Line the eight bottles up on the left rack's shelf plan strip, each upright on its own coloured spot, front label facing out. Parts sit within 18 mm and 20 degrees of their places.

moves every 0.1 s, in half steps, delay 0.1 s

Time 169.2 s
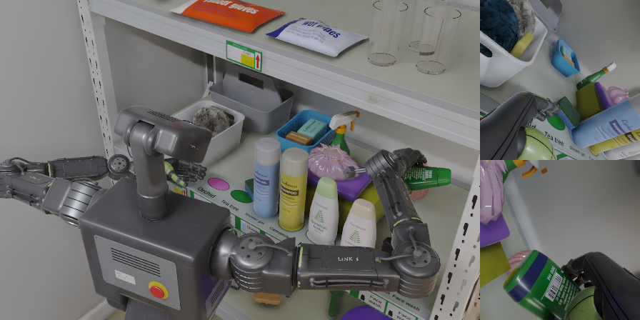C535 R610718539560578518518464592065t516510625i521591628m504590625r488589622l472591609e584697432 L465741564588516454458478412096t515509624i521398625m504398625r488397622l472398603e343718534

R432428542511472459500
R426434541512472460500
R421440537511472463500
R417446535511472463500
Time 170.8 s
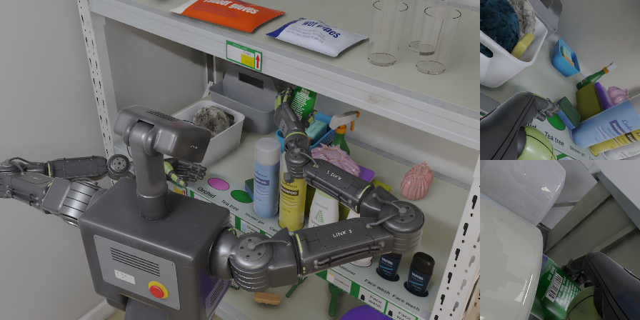C535 R534683567552487585415477548065t515510625i521591628m504590625r488589622l472591609e582693459 L464741565588516454458478412096t515509624i521398625m504398625r488397622l472398603e343718534

R402508502511474470500e487510548
R408518497511476473500e489510541
R416526494509478477500e488512540
R422538492505480479500e490518536
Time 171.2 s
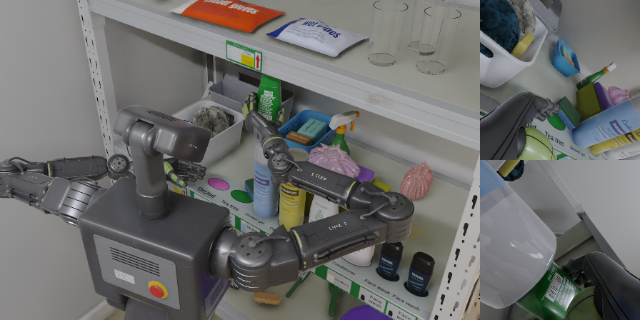C535 R513685567531471590405492530065t515510625i521591628m504590625r488589622l472591609e580696469 L464741565588516454458478412096t515509624i521398625m504398625r488397622l472398603e343718534

R426548490504480481500e489524534
R435560486500482486500e488532532
R447568486498484489500e491538523
R460576488496488491500e492544517
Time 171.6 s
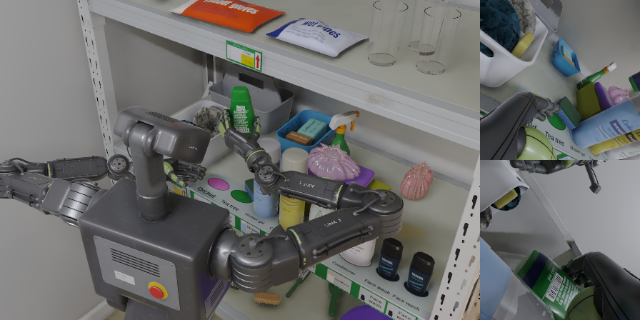C535 R497696565515466593401503517065t515510625i521591628m504590625r488589622l472591609e577702475 L464740565588515454458478412096t515509624i521398625m504398625r488397622l472398603e343718534

R474594491491492494500e493550512
R487592492490498500500e493552507
R495600493487502502500e494558502
R503602498488504503500e492562498
